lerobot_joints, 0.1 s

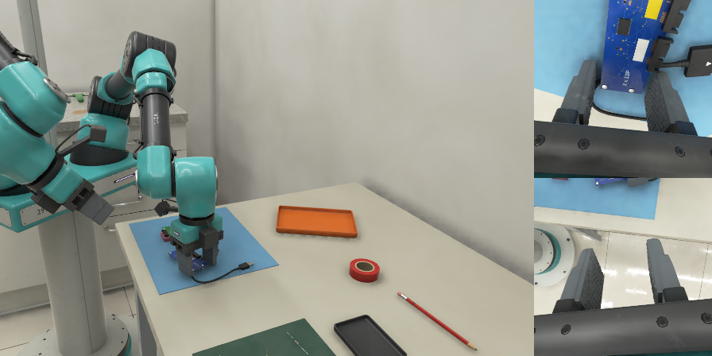R joints 12 27 99 28 47 73, 592 -330 179, 25 60 -76, 95 -31 7, 44. L joints -33 73 66 -21 55 31, 687 -171 16, 0 0 -100, 27 96 0, 49. Camera 1186 -780 523, -46 81 -37, 86 50 4
{"right_j1.pos": 12.3, "right_j2.pos": 26.7, "right_j3.pos": 99.2, "right_j4.pos": 28.3, "right_j5.pos": 46.6, "right_j6.pos": 73.0, "right_grip.pos": 47, "left_j1.pos": -33.1, "left_j2.pos": 72.7, "left_j3.pos": 65.6, "left_j4.pos": -20.5, "left_j5.pos": 55.0, "left_j6.pos": 31.2, "left_grip.pos": 52}

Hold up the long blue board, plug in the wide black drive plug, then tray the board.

{"right_j1.pos": 12.3, "right_j2.pos": 26.7, "right_j3.pos": 99.2, "right_j4.pos": 28.3, "right_j5.pos": 46.6, "right_j6.pos": 72.9, "right_grip.pos": 47, "left_j1.pos": -33.1, "left_j2.pos": 72.9, "left_j3.pos": 65.6, "left_j4.pos": -20.6, "left_j5.pos": 54.8, "left_j6.pos": 31.2, "left_grip.pos": 52}
